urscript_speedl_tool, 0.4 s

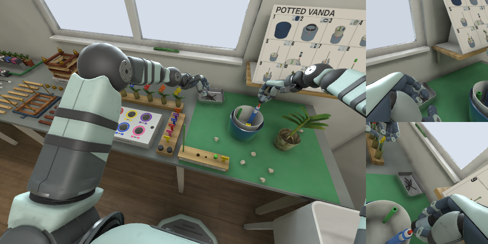R 347 434 472, -16 99 -4, -25 0 97, 10, tips 13 29 104, 19 52 105, 5 51 106, -8 36 47. L 114 434 518, 65 73 -19, -32 4 -95, 8, tips 14 -25 90, 15 -54 92, 5 -37 62, -8 -34 56. Base. Head 15 51. Camera 1446, 0 78 62, 100 0 0

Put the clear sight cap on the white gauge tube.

speedl(in_tool([0.004, 0.002, 0.000, 0.00, 0.00, 0.00]), a=5) # right
rq_move(255) # right
set_thumb([0.000, 0.000, 0.000]) # right
set_index([0.000, 0.000, 0.000]) # right
set_middle([0.000, 0.000, 0.000]) # right
set_ring([0.000, 0.000, 0.000]) # right
speedl(in_tool([-0.002, -0.003, 0.000, 0.00, 0.00, 0.00]), a=5) # left
rq_move(231) # left
set_thumb([0.000, 0.000, 0.000]) # left
set_index([0.000, 0.000, 0.000]) # left
set_middle([0.000, 0.000, 0.000]) # left
set_ring([0.000, 0.000, 0.000]) # left
set_base([0.000, 0.000, 0.000])
set_head([0.00, 0.00])
